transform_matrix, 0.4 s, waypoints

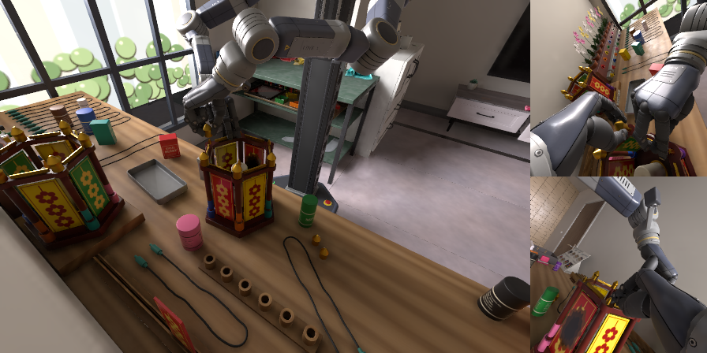R 576 -23 979, 48 59 -65, 51 41 75, 0, tips 15 56 120, 26 49 125, 4 54 125, -10 43 56, -22 42 51. L 634 -56 1010, 0 0 -100, -35 94 0, 8, tips 15 -34 124, 24 -56 126, 6 -58 125, -10 -42 57, -22 -41 52. Base. Camera 1040 301 1307, -69 -34 -64, -47 88 4
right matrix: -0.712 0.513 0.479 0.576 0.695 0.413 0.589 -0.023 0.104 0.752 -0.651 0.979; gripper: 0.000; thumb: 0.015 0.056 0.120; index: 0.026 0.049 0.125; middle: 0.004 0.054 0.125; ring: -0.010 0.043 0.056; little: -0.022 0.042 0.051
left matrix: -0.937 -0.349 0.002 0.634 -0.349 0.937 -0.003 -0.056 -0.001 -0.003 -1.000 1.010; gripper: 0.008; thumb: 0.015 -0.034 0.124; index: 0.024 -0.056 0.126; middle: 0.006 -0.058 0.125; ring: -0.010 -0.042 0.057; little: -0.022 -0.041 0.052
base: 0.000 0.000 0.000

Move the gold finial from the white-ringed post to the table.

right matrix: -0.706 0.527 0.473 0.576 0.699 0.416 0.581 -0.025 0.109 0.741 -0.662 0.973; thumb: 0.018 0.068 0.113; index: 0.020 0.037 0.120; middle: 0.005 0.042 0.119; ring: -0.010 0.043 0.057; little: -0.022 0.041 0.051
left matrix: -0.937 -0.349 0.000 0.634 -0.349 0.937 -0.001 -0.056 0.000 -0.001 -1.000 1.013; gripper: 0.000; thumb: 0.018 -0.057 0.114; index: 0.021 -0.044 0.121; middle: 0.006 -0.048 0.120; ring: -0.011 -0.042 0.057; little: -0.021 -0.041 0.052
